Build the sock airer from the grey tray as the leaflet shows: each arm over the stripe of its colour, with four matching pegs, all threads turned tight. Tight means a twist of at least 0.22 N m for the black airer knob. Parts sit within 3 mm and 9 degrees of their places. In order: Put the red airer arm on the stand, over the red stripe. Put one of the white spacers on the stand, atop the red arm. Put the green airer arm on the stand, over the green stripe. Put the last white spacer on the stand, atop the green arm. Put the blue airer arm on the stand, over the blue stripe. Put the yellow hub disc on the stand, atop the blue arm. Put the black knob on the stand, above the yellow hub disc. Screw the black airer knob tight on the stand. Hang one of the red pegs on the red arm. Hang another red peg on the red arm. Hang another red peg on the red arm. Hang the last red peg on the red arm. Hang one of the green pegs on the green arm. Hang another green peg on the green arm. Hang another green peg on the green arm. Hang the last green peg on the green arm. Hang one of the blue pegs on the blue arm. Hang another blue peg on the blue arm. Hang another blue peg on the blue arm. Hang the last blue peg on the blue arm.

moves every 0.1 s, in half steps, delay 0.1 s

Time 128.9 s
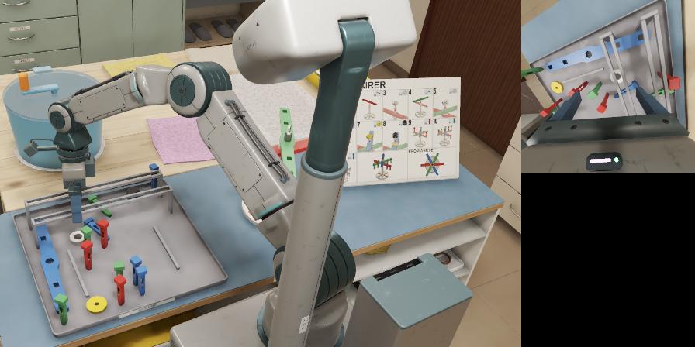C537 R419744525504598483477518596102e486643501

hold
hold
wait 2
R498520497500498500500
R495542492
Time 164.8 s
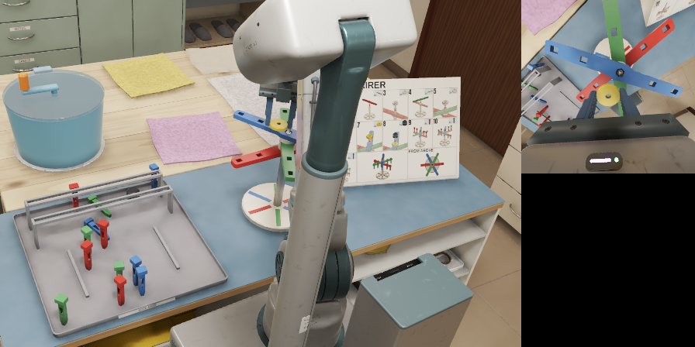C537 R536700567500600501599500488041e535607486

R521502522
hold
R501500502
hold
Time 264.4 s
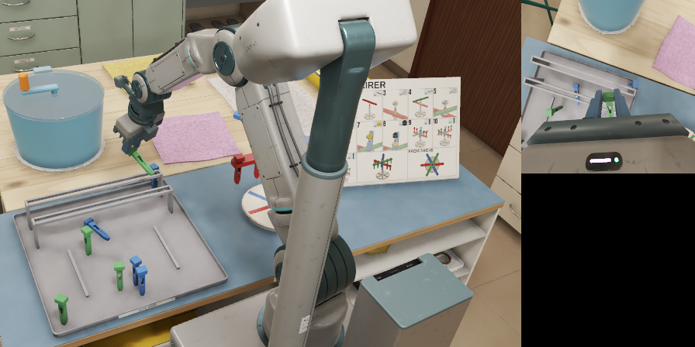C537 R449720559473589536571494570021e507613483

R585460492525560520500
R575466494523552514500
R566470495521546510500
R558474498519542507500
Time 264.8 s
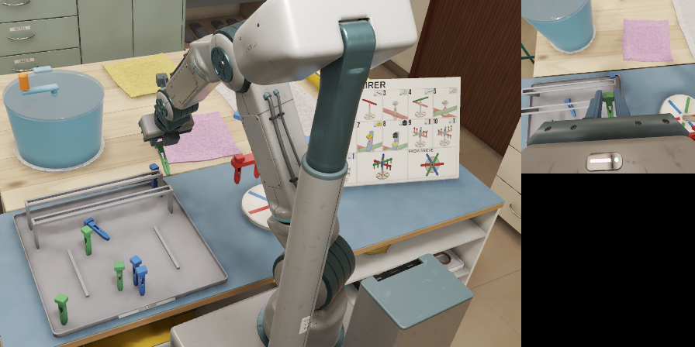C537 R465712558480579558593496537021e503606464

R560474497520540506500
R564472496523542502500
R568470494524544501500
R576466491526550500500
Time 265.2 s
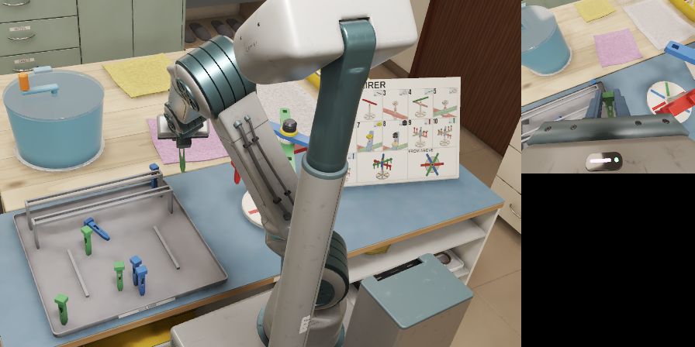C537 R478706556497568573600497508021e490611445

R592460490532560498500
R599456488536566493500
R602454484536568489500e375656419
R602456481532568484500
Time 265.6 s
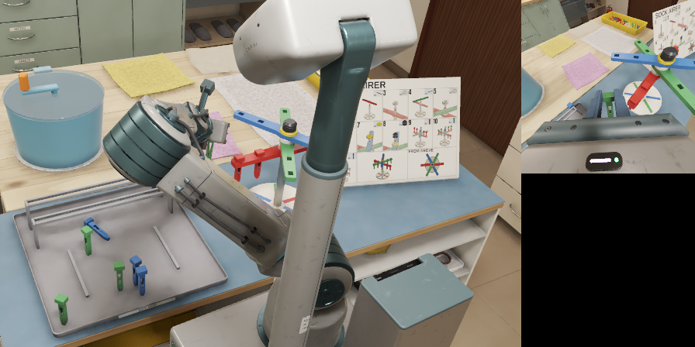C537 R497697553532550581593499464021e466633426

R604458477528570481500
R600464473526570478500
R595470469525570476500
R593476468520572475500
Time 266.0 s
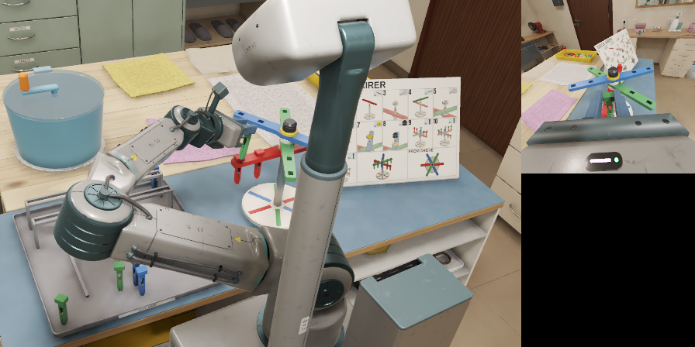C537 R516690549567532567570500429021e453658425

R589482464514572474500
R579492463510570475500
R567504463506566480500
R549514468503558486500
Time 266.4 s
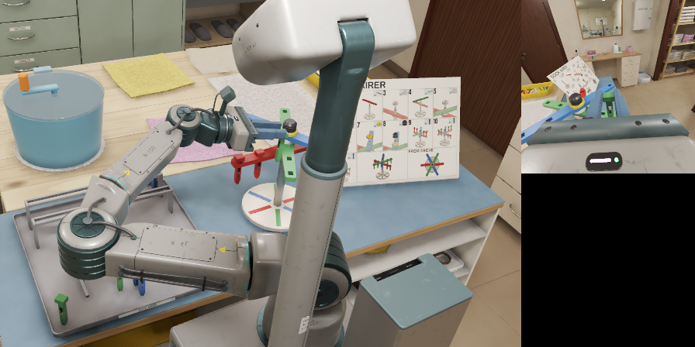C537 R535687540597512523523501403021e447690446

R531520475502544492500
R515518483499528496500
R506510491
R503504498500504500500
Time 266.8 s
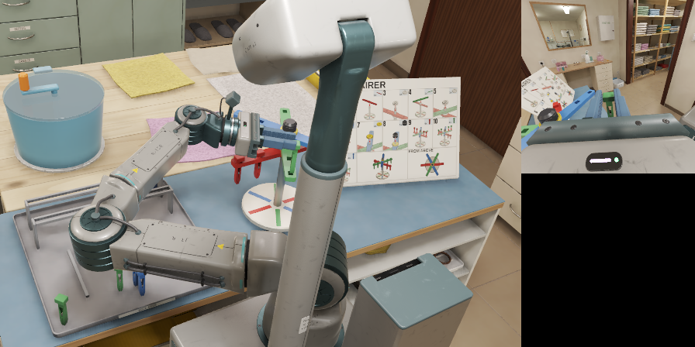C537 R539690537600508501501501400021e448696455

hold
hold
hold
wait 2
R497492499
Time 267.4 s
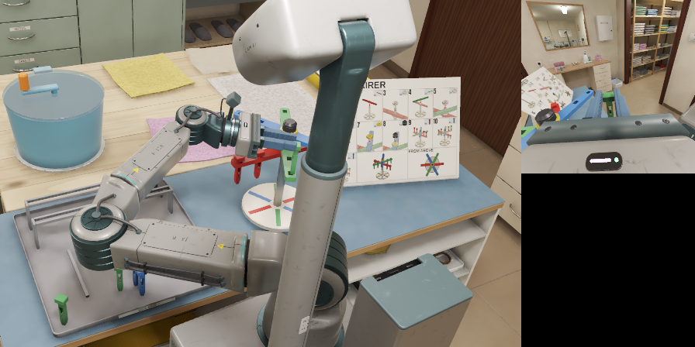C537 R539691537600508500500501400021e448697456

R496488498
R493490497501498502500
R491496497
hold
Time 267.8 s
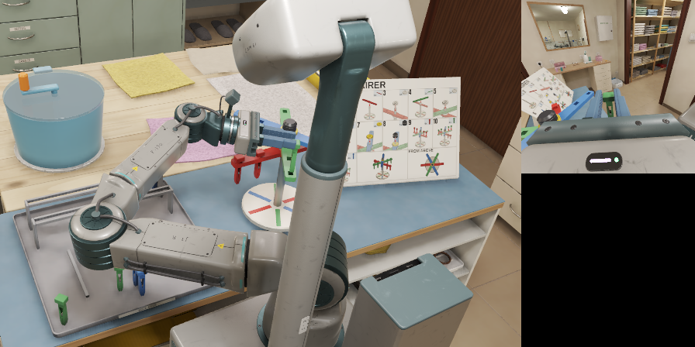C537 R538689536600509501501501400021e448695454

R496500498502500499500
hold
hold
hold
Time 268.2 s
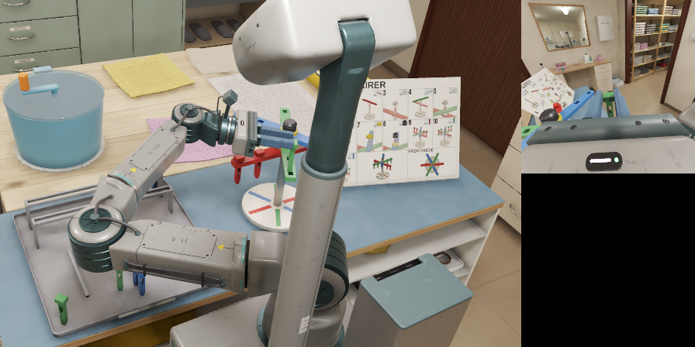C537 R537689536600508502501502400021e448696454

hold
hold
R505506504500498500500
R508514509501496502500
R507518507500496500500
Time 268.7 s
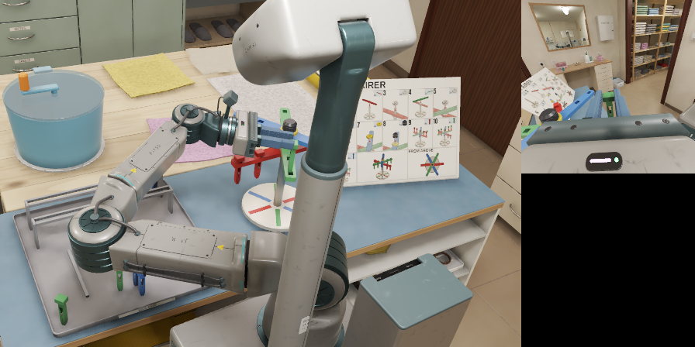C537 R538690536600509502502502400021e448696454

R504516502500498500500
R500510500
R500504500
hold
